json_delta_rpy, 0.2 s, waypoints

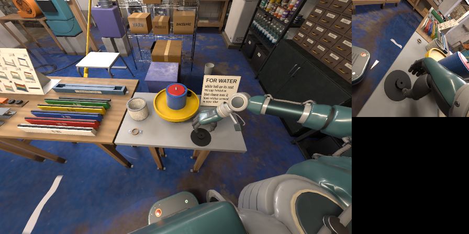R 375 -256 82, 0 0 -100, 37 93 0, 52, tips 15 13 124, 21 80 125, 4 81 125, -12 81 122, -27 83 109. Base. Camera 123 -28 599, 58 -18 -80, -31 -95 0

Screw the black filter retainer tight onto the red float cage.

{"arm": {"position": {"x": 0.5, "y": 0.1, "z": -12.6}, "rotation": {"roll": -0.1, "pitch": -0.4, "yaw": 1.5}, "grip": 0.55, "thumb": {"thumb_x": 0.1, "thumb_y": -0.5, "thumb_z": 0.0}, "index": {"index_x": 0.0, "index_y": 0.3, "index_z": 0.0}, "middle": {"middle_x": 0.0, "middle_y": 0.2, "middle_z": 0.0}, "ring": {"ring_x": 0.0, "ring_y": -0.6, "ring_z": 0.0}, "little": {"little_x": 0.2, "little_y": -0.6, "little_z": 0.2}}, "base": {"forward": -0.2, "left": 0.0, "turn_left": 0.0}}
